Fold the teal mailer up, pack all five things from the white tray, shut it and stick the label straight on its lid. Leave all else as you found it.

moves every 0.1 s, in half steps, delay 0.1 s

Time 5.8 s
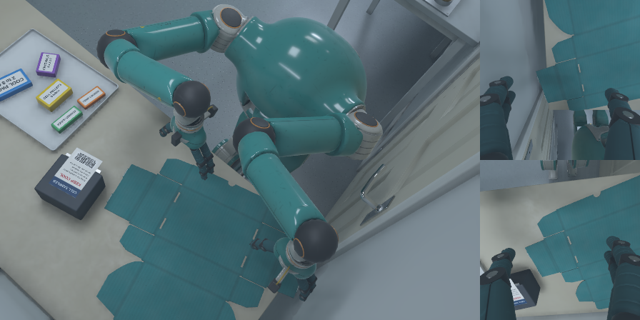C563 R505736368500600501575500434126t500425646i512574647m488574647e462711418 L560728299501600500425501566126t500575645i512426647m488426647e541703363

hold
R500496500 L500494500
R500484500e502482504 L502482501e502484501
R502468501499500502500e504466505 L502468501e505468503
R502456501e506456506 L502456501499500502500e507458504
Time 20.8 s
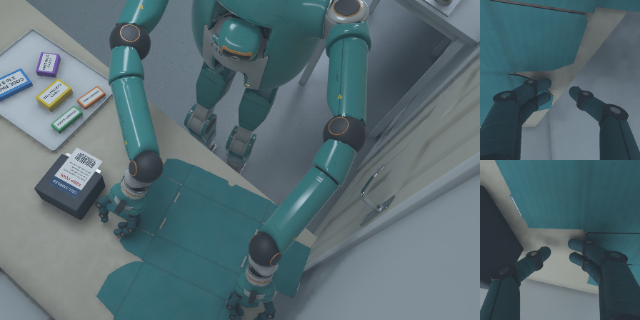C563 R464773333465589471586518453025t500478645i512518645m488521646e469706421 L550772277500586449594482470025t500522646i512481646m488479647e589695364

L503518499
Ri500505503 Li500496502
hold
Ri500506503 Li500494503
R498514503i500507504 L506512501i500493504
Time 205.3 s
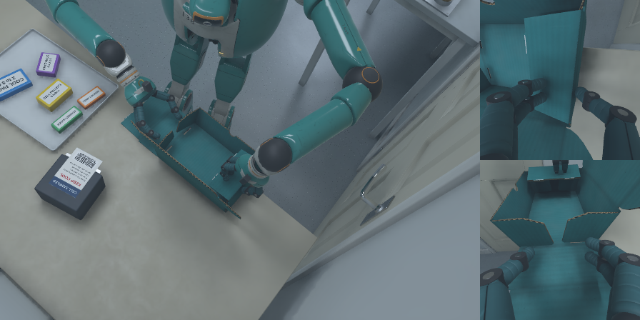C563 R492768404566550444435500424073t500454646i512544646m488544647e406744495 L541759360482598512576522438040t500530645i512473646m488474646e607700403

Rt500470497i500528498m500525498
Rt500454488i500547489m500544490
Rt500455482i500547483m500545485 Li500502501
Rt500470484i500531485m500532486
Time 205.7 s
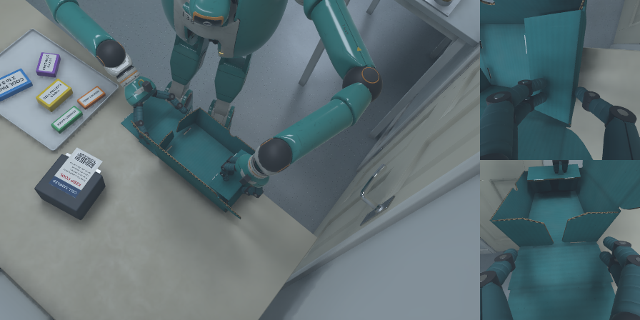C563 R492768404566550444435500424126t500414637i512585640m488583640e406744495 L541759360482598512576522438040t500530645i512473646m488474646e607700403

Rt500484488i500517489m500520488
hold
hold
hold
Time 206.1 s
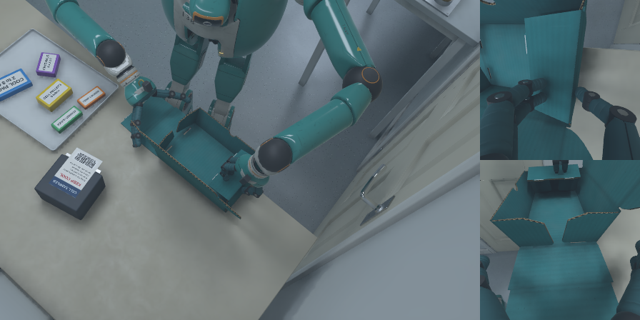C563 R492768404566550444435500424126t500398626i512602629m488602629e406744495 L541758360482598512576522438040t500530645i512473646m488474646e607700403

R514502488
R528504477
R533506473
R532508475500502500500
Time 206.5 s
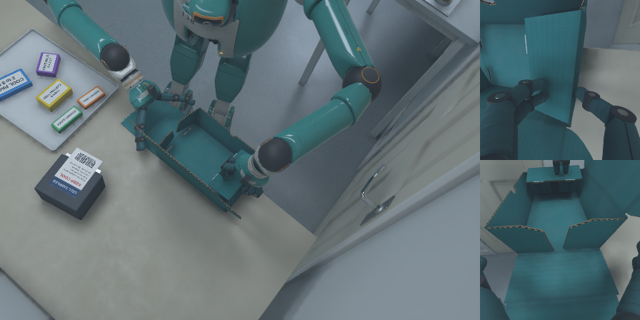C563 R497769401566550444436500424126t500398625i512602629m488602629e410747490 L541758360482598512576522438040t500530645i512473646m488474646e607700403

R524504480
R518502485500502500500
R514502488
R513502489500502500500
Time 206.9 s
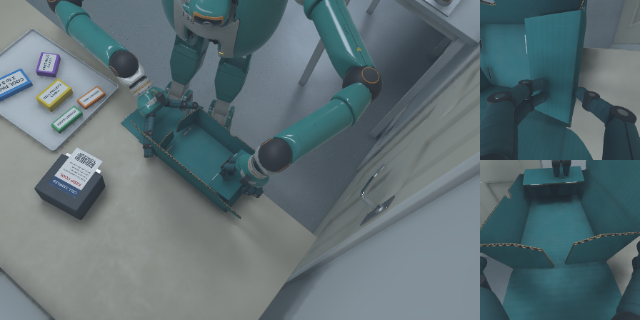C563 R501770397565550443435500424126t500398625i512602629m488602629e415749487 L541758360482598512576522438040t500530645i512473646m488474646e607700403

R509500494
R502500497
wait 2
Rt500505504i500495503m500495503
R501502498t500512510i500487508m500487508
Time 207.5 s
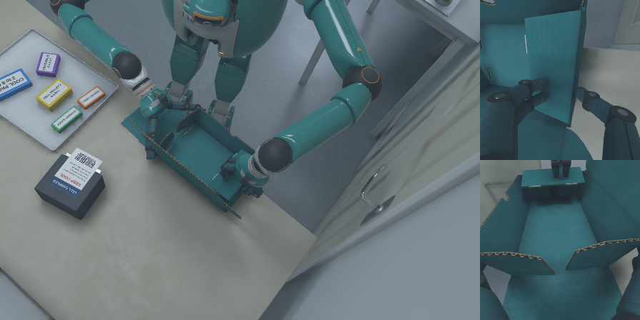C563 R502769396565550443434500425126t500398626i512601629m488601629e416749486 L541759360482598512576522438040t500530645i512473646m488474646e607700403

R502502497t500512510 L501510498
R504502498t500508507i500502499m500488508 L501506498t500498499
R505502496t500504503i500497503m500499501 L500502500500500500500
Rt500511506i500490507m500495503 L499496502
